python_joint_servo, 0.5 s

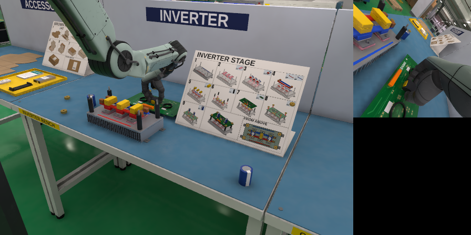R joints -14 24 64 38 -79 -96, 596 255 40, 17 4 -98, -21 98 0, 30, tips 20 30 149, 30 78 151, 8 79 150, -13 49 80. Torso joints 763. Base. Camera -108 -586 517, 63 63 -46, 71 -71 0
arm.servo_j([-0.242, 0.414, 1.112, 0.659, -1.377, -1.677])
arm.gripper.move(0.030)
arm.move_thumb(0.020, 0.030, 0.149)
arm.move_index(0.030, 0.078, 0.151)
arm.move_middle(0.008, 0.079, 0.150)
arm.move_ring(-0.013, 0.049, 0.080)
torso.move(0.763)
base.move(0.000, 0.000, 0.000)

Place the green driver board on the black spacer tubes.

arm.servo_j([-0.242, 0.413, 1.116, 0.658, -1.378, -1.676])
arm.gripper.move(0.010)
arm.move_thumb(0.021, 0.050, 0.143)
arm.move_index(0.029, 0.066, 0.147)
arm.move_middle(0.008, 0.068, 0.146)
arm.move_ring(-0.013, 0.049, 0.076)
